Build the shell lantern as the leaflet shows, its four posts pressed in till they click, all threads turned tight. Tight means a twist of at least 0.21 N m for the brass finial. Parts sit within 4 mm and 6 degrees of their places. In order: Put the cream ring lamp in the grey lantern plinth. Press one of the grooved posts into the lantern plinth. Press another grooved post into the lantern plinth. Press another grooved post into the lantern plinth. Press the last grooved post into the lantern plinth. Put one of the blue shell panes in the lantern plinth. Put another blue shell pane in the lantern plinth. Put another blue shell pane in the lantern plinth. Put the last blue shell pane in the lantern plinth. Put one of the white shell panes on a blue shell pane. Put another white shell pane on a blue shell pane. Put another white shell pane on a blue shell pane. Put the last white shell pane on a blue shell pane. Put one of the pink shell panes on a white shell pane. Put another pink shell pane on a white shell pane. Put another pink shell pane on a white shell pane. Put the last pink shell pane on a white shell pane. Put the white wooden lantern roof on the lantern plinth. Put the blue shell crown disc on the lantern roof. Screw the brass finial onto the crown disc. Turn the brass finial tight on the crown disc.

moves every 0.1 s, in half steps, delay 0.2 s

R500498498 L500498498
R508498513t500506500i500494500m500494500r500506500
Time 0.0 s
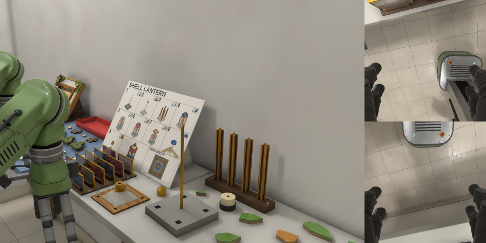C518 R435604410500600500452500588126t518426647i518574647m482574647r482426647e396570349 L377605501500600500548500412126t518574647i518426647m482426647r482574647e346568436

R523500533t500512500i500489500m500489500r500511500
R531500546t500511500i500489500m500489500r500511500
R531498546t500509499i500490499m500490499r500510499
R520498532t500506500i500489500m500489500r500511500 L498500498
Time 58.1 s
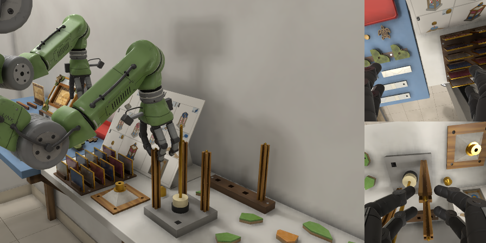C518 R484588480513598513439498579028t518478646i518521646m482521646r482479646e426562424 L406583579500600500548500412126t518574647i518426647m482426647r482574647e374547513

R500424498
R500440500
R505462507
R515476518
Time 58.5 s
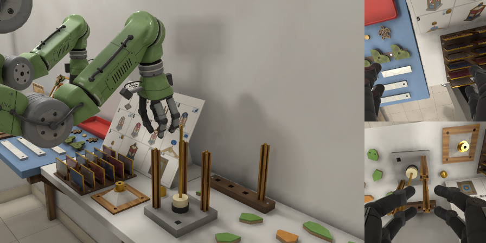C518 R484572481513598513439498579028t518478646i518521646m482522646r482478647e428552426 L406583579500600500548500412126t518574647i518426647m482426647r482574647e374547513

R529490534
R541498547
R550502544
R557506531
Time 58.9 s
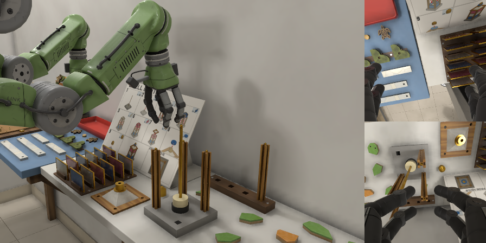C518 R489570487513598513439498579028t518478646i518521646m482522646r482478647e434548433 L406583579500600500548500412126t518574647i518426647m482426647r482574647e375547513

R572510512500498498500
R585514503500496498500
R599516499502496498500
R607518498502496498500
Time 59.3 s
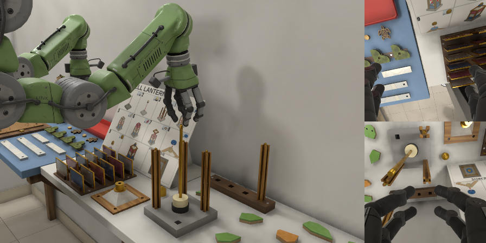C518 R507573492512598512437498578028t518478646i518521646m482522646r482478647e445548440 L406583579500600500548500412126t518574647i518426647m482426647r482574647e374547513

R611518499500496498500
R611520499
R611520499499498496500
R609518499501496496500
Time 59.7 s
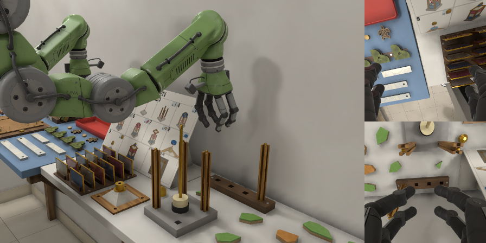C518 R527577493512599512435499576028t518478646i518521646m482522646r482478647e461545445 L406583579500600500548500412126t518574647i518426647m482426647r482574647e374547513

R605516500502496498500
R598516497
R578516497501498496500
R554518499
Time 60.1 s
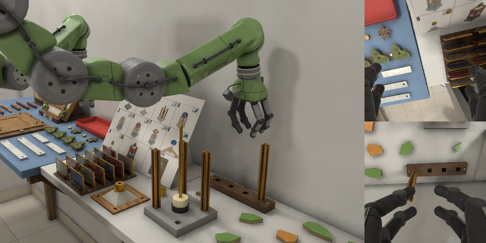C518 R549581493511599512433499575028t518478646i518521646m482522646r482478647e476536449 L406583579500600500548500412126t518574647i518426647m482426647r482574647e374547513

R530524498
R514532496
R502542498
R500542498
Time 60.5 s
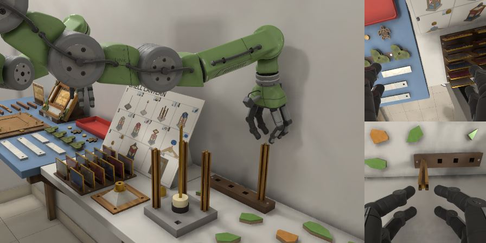C518 R557587493513598512433500574028t518478646i518521646m482522646r482478647e481531449 L406583579500600500548500412126t518574647i518426647m482426647r482574647e374547513

R498528498
hold
hold
Re505470503
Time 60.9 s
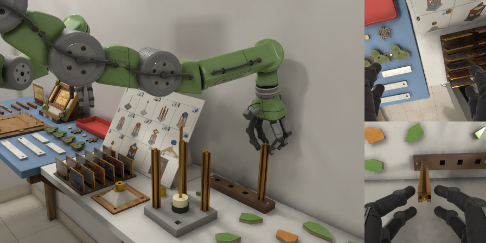C518 R558592493513598512433500574028t518478646i518521646m482522646r482478647e481533449 L406583579500600500548500412126t518574647i518426647m482426647r482574647e374547513

Re505470503
Re505470503
hold
Re505472503
Rt500505500i500495500m500495500r500505500
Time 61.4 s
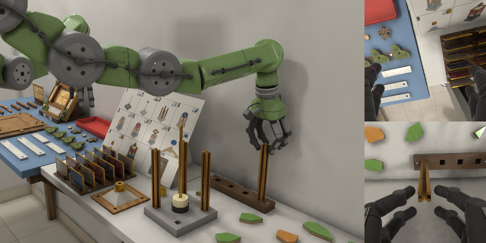C518 R558592494513598512433500574028t518478646i518521646m482522646r482478647e481533449 L406583579500600500548500412126t518574647i518426647m482426647r482574647e374547513

Rt500511500i500490500m500490500r500511500
Rt500504499i500494498m500494498r500506498
Rt500514494i500479491m500479491r500521491
Rt500524487i500465480m500466481r500534480
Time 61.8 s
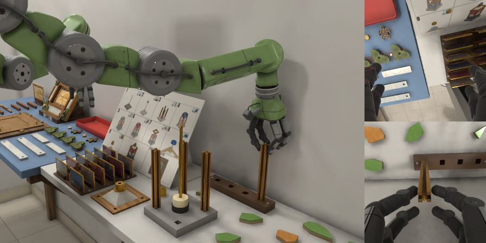C518 R558592494513598512433500574015t518485647i518516646m482515646r482486646e481533449 L406583579500600500548500412126t518574647i518426647m482426647r482574647e374547513

Rt500531482i500459473m500463475r500538474
R498490498m500469479r500531478
R498478498
R498470498
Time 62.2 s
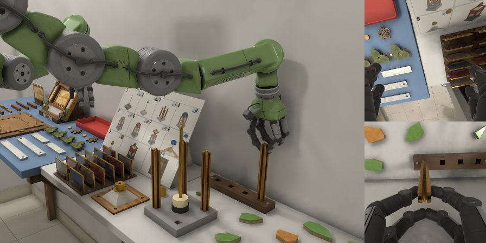C518 R558591494513598512433500574010t518487645i518513645m482505641r482495641e481533449 L406583579500600500548500412126t518574647i518426647m482426647r482574647e374547513

R495474497
R493478495
R488484489
R477488483
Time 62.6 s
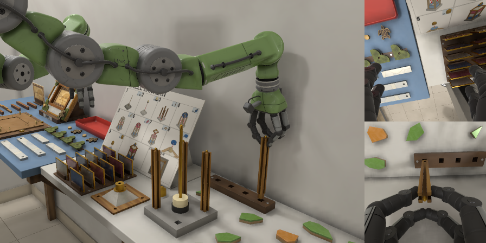C518 R557586493513598512433500574010t518487645i518513645m482505641r482495641e481532449 L406583579500600500548500412126t518574647i518426647m482426647r482574647e374547513

R462494471
R444496457498502500500
R426496443498504502500
R415496437500504502500
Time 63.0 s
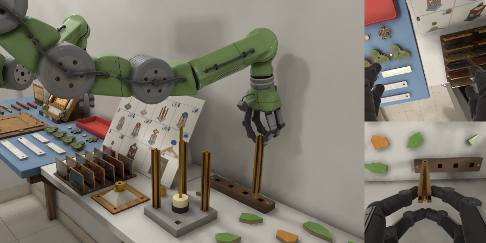C518 R548585487514598512434500575010t518487645i518513645m482505641r482495641e474540445 L406583579500600500548500412126t518574647i518426647m482426647r482574647e374547513

R412496433500504502500
R412496433498504502500
R412498433498504502500
R412498435
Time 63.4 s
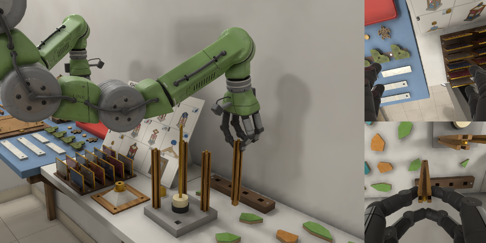C518 R530584473514598512436500577010t518487645i518513645m482505641r482495641e459551435 L406583579500600500548500412126t518574647i518426647m482426647r482574647e374547513

R412498435498504502500
R416498447
R419498469
R426500492e443502480
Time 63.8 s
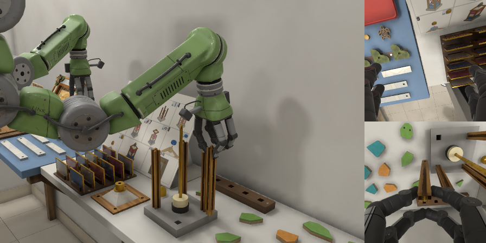C518 R514583462515598512438500578010t518487645i518513645m482505641r482495641e442557426 L406583579500600500548500412126t518574647i518426647m482426647r482574647e374547513

R436502507
R451502511
R467502509
R480506505
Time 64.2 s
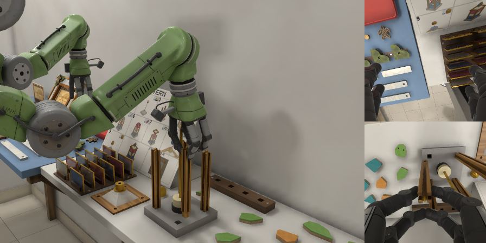C518 R500584462514598511438500578010t518487645i518513645m482505641r482495641e432558423 L406583579500600500548500412126t518574647i518426647m482426647r482574647e374546513

R490514501
R494514499
R498508498
hold
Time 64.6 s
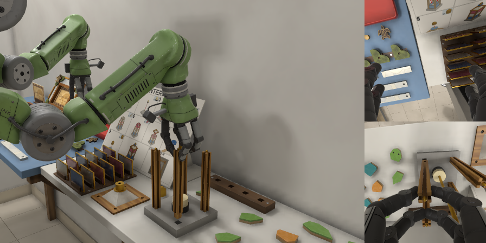C518 R498586463514598511438500578010t518487645i518513645m482505641r482495641e430559422 L406583579500600500548500412126t518574647i518426647m482426647r482574647e374546513

hold
R498498498
R498500498
R497504496e495498497 Le500502500
R497506496e497500496
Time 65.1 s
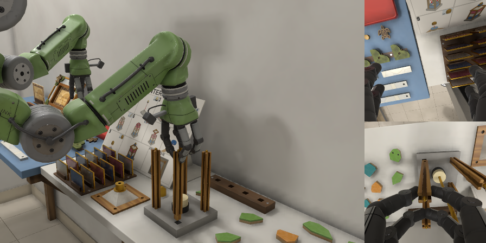C518 R498586463514598511438500578010t518487645i518513645m482505641r482495641e430559422 L406583579500600500548500412126t518574647i518426647m482426647r482574647e374546513

R499506496e500504498
R500506498e500506498
R500506500e500504498
R498510498e498506498
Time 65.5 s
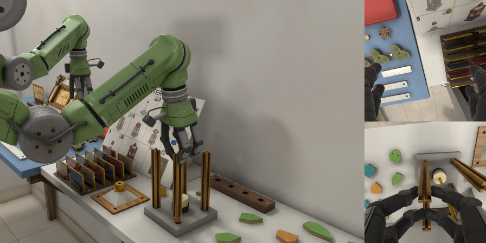C518 R498588463514598511438500578010t518487645i518513645m482505641r482495641e430560422 L406583579500600500548500412126t518574647i518426647m482426647r482574647e374547513

R498510498e496506499
R498510498
R498510498500500500500
hold
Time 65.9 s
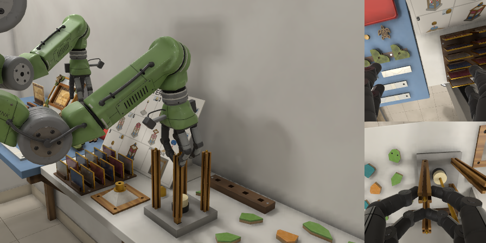C518 R498589463514598511438500578010t518487645i518513644m482505641r482495641e429560422 L405583579500600500548500412126t518574647i518426647m482426647r482574647e375547513

hold
R500502498
R500494498
R498490498
R497484496
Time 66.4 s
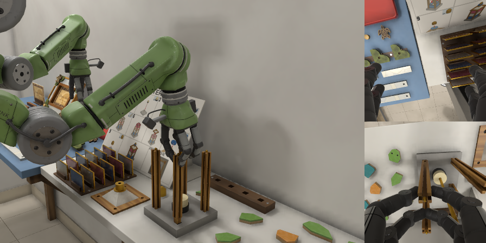C518 R498588463514598511438500578010t518487645i518513645m482505641r482495641e430560422 L406583579500600500548500412126t518574647i518426647m482426647r482574647e375547514

hold
hold
hold
hold
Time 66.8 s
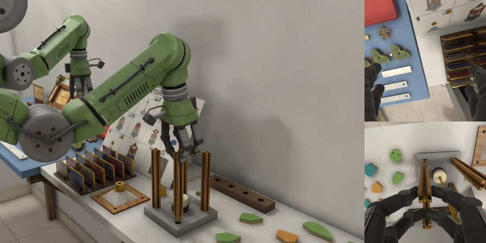C518 R498586463514598511438500578010t518487645i518513645m482505641r482495641e429559422 L406583579500600500548500412126t518574647i518426647m482426647r482574647e374547513

R500502500
R502504500
R500504500502500500500
R500504498
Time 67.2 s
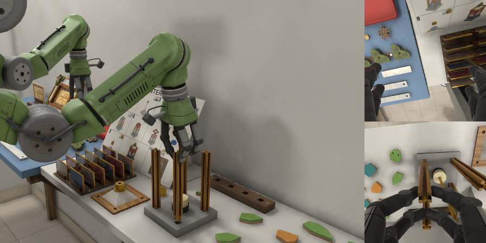C518 R499587463514598511438500578010t518487645i518513645m482505641r482495641e430559422 L406583579500600500548500412126t518574647i518426647m482426647r482574647e375547513

R499506496
R500508498
R498510498
R498510498
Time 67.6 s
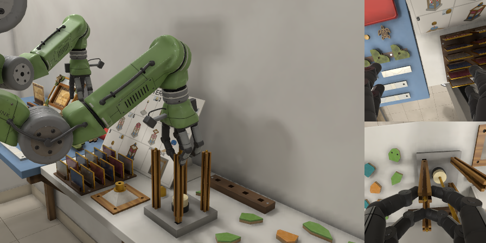C518 R499589463514598512438500578010t518487645i518513645m482505641r482495641e429560422 L406583579500600500548500412126t518574647i518426647m482426647r482574647e374547513

hold
hold
hold
R498508498
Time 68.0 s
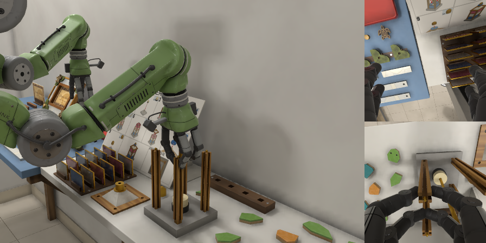C518 R499590463514598512438500578010t518487645i518513645m482505641r482495641e429561421 L406583579500600500548500412126t518574647i518426647m482426647r482574647e375547513

R498516498
R498518498
R500518498
R498522498
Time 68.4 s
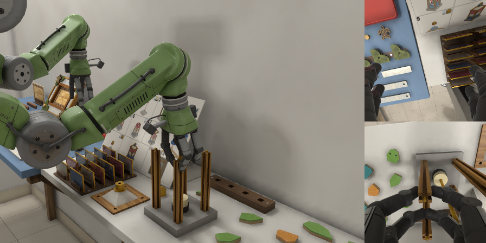C518 R499592463514598512438500578010t518487645i518513644m482505641r482495641e429562421 L406583579500600500548500412126t518574647i518426647m482426647r482574647e375547513

R498526498
R497528496
R500528498
hold
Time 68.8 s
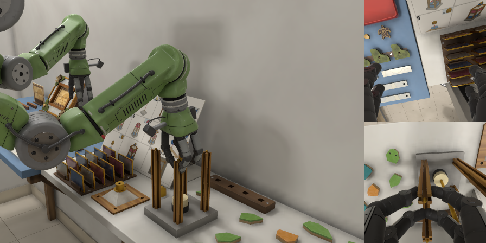C518 R499593463515598512438500578009t518487644i518513644m482505641r482495641e429563421 L405583578500600500548500412126t518574647i518426647m482426647r482574647e375547513

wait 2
R500514500
R500506500
R500500500
R500494500
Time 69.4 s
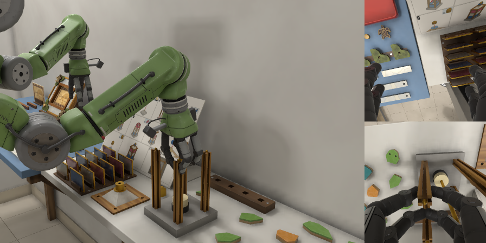C518 R499593463514598511438500578009t518487644i518512644m482505641r482495641e429563421 L405583578500600500548500412126t518574647i518426647m482426647r482574647e375547514

R498492500
hold
hold
Rt500523488i500468482m500476485r500524485
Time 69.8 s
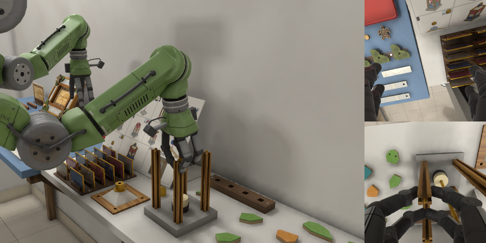C518 R499593463514598511437500578010t518487645i518512644m482505641r482495641e429563421 L406583579500600500548500412126t518574647i518426647m482426647r482574647e375547514

Rt500508497i500488496m500491496r500509496
Rt500499500i500500501m500500501r500500501
Ri500501500m500501500r500499500
Rt500499499i500501499m500501499r500499499
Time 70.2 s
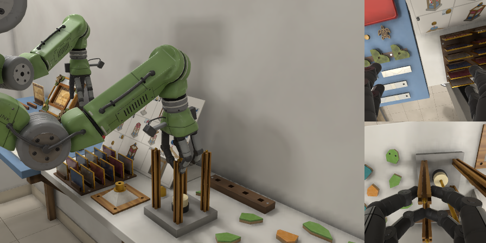C518 R499593463514598512437500578013t518485646i518513645m482506642r482494643e428563421 L406583578500600500548500412126t518574647i518426647m482426647r482574647e375547513

Rt500499499i500501499m500501499r500499499
Rt500497499i500503499m500503499r500497499
Ri500504500m500503500
Ri500502500r500498500
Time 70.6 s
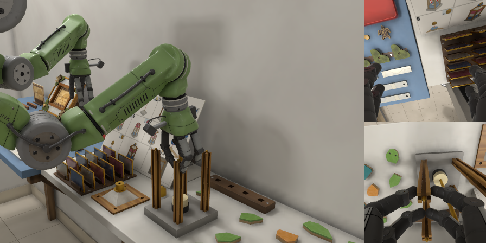C518 R499592463514598512438500578018t518482645i518516645m482508642r482492642e429563421 L406583579500600500548500412126t518574647i518426647m482426647r482574647e375547513

Rt500499501i500502501m500507503r500493503
R499496496t500499501i500503501m500509503r500491503
R500480498t500498501i500503501m500509503r500491503
R498464498t500498501i500503501m500507502r500494502
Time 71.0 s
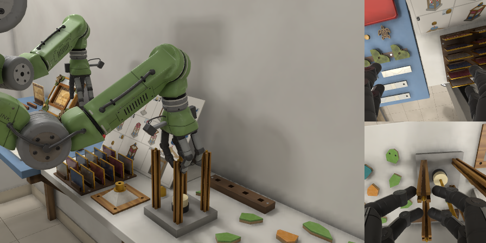C518 R499592463514598512438500578023t518480645i518519645m482514644r482485644e429562421 L406583579500600500548500412126t518574647i518426647m482426647r482574647e375547513

R498458498m500504502r500496502
R498462498
R498476498m500501501r500498501
R498492498
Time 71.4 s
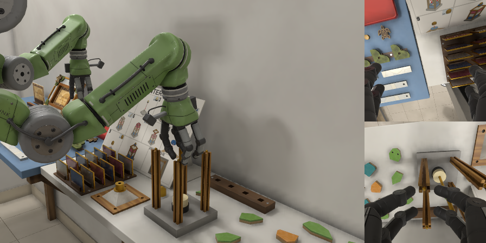C518 R499584463514598512438500578028t518478646i518521646m482521646r482479646e430558422 L406583579500600500548500412126t518574647i518426647m482426647r482574647e375547513

hold
hold
R480498513498488500500t500504500i500496500m500495500r500505500
R457498528498478500500
R439500539496470501500t500504500i500496500m500494500r500506500
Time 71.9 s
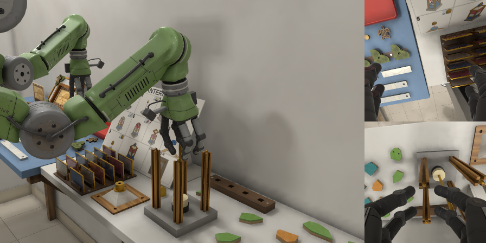C518 R497583464513598512435500576026t518479646i518521646m482521647r482479647e430557422 L406583579500600500548500412126t518574647i518426647m482426647r482574647e375547513

R429500544496466501500t500504500i500496500m500496500r500504500
R428498548496464503500t500503499i500495499m500494498r500506498
R430498548496464503500t500513495i500481492m500480491r500520491
R430500548496464503500t500501500i500498500m500497499r500503499
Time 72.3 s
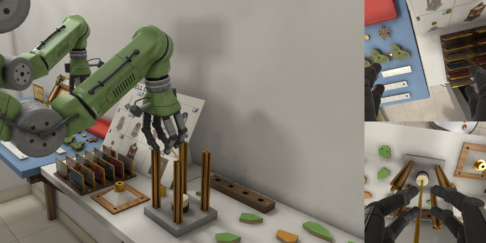C518 R483583473510599511419502559016t518484646i518516646m482514646r482486646e425556422 L406583579500600500548500412126t518574647i518426647m482426647r482574647e374547513

R430500548499464504500t500508497i500489495m500489495r500511495
R428500548499462504500t500495503i500508504m500508503r500492503
R428498546496462503500r500493503
R428498546496464503500
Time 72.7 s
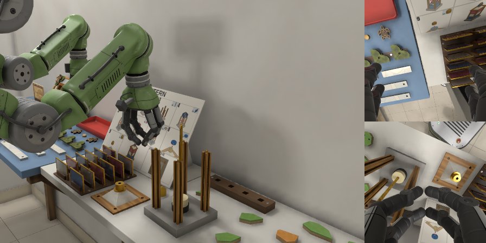C518 R469583484506599511406502535000t518491644i518506643m482507644r482493643e422554422 L406583579500600500548500412126t518574647i518426647m482426647r482574647e375547514

R430498548498464502500
R432504548498464502500m500501501
R436508549496464503500
R444516550496464503500e500486526 Le500502500
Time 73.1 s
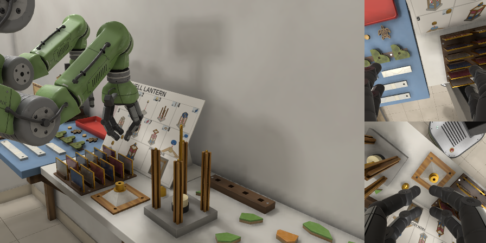C518 R454584494502600509400502509012t518486647i518514646m482514646r482486646e421553426 L406583579500600500548500412126t518574647i518426647m482426647r482574647e375547513

R452524551498464502500
R461534554498464500500
R469542555498464500500
R477550556498464500500
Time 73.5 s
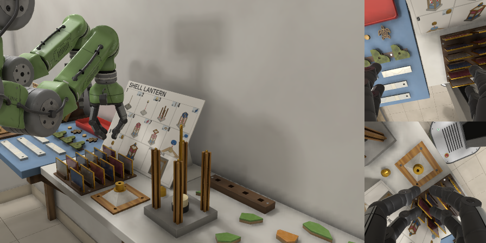C518 R442590507500600505402501479012t518486647i518514646m482514647r482486646e421552433 L406583579500600500548500412126t518574647i518426647m482426647r482574647e375547514

R483556557498464500500
R486558558500464498500
R485558556500464498500
R485558554500464498500
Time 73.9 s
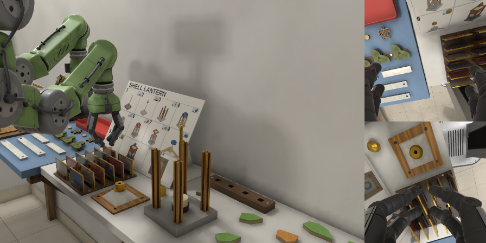C518 R438602520499600502411500454012t518486647i518514646m482514647r482486646e422554443 L406583579500600500548500412126t518574647i518426647m482426647r482574647e375547514

R487556552500466498500
R488546546500472498500
R492534533500480500500
R496518517502488500500
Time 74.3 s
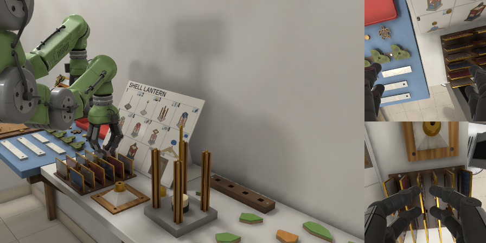C518 R436612529500600499423500436012t518486647i518514646m482514647r482486646e422555454 L406583579500600500548500412126t518574647i518426647m482426647r482574647e375547513

R501506504
R502500498502500500500
hold
R499502496
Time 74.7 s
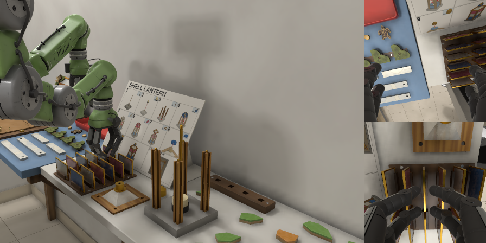C518 R435615532500600500426500432012t518486647i518514646m482514647r482486646e422555456 L406583579500600500548500412126t518574647i518426647m482426647r482574647e374547513

R502520498
R504538497
R503540495502502500500
R501532496
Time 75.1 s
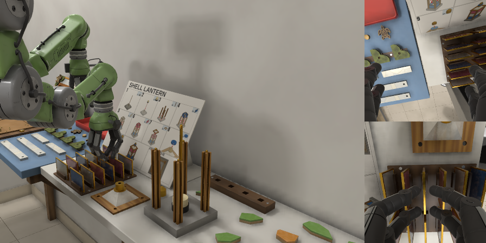C518 R436620532500600500426500433012t518486647i518514646m482514647r482486646e423556456 L406583579500600500548500412126t518574647i518426647m482426647r482574647e375547513

R501518496
hold
hold
hold
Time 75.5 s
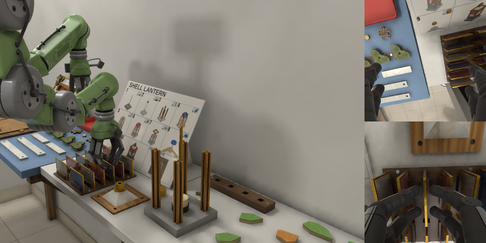C518 R436624532500600500426500433012t518486647i518514646m482514647r482486646e423558455 L406583579500600500548500412126t518574647i518426647m482426647r482574647e375547513

Rt500501500i500499500m500498500r500501500
Rt500505500i500495500m500495500r500505500
Rt500505500m500495500
Rt500505500i500495500m500494500r500505500
Rt500505500i500495500m500494500r500505500
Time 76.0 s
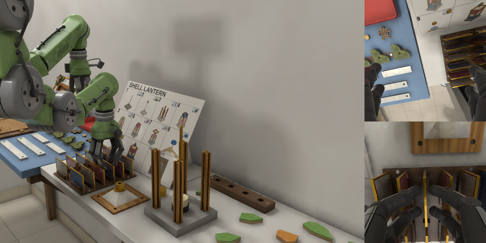C518 R436623532500600500426500433007t518489647i518512647m482511647r482489647e423558455 L406583579500600500548500412126t518574647i518426647m482426647r482574647e375547513

Rt500501500i500498500m500499500r500502500
Rt500504498i500495498m500494497r500505498
Rt500507496i500490495m500489494r500510495
Rt500510495i500486493m500485493r500513493
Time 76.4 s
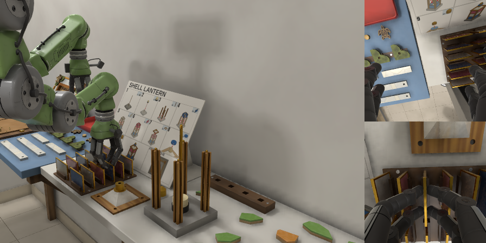C518 R436623532500600500426500433002t518491647i518509647m482509648r482491647e423558455 L406583579500600500548500412126t518574647i518426647m482426647r482574647e375547513

R498490498t500509496
R498476498i500488494m500487494
R501468494
R507468489500504500500
